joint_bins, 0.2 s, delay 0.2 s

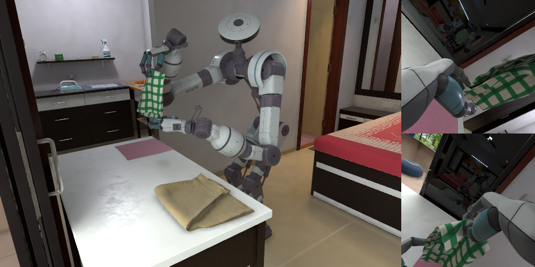R joints 95 13 -37 116 23 -113 43, 728 17 1263, 34 3 -94, 94 9 34, 0, tips 23 48 152, 37 66 154, 6 69 154. L joints 38 14 -5 115 67 -43 52, 724 55 1034, 17 -98 4, -99 -17 0, 50, tips 21 -23 154, 30 -93 155, 6 -93 155. Torso joints 436. Base. Camera 1290 1363 1394, -51 -81 -30, -84 54 -3

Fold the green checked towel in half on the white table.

128 128 128 128 128 128 128 0 128 128 128 128 128 128 128 128 128 128 128 128 128 128 128 128 83 128 126 128 128 130 128 128 131 128 128 128 128 128
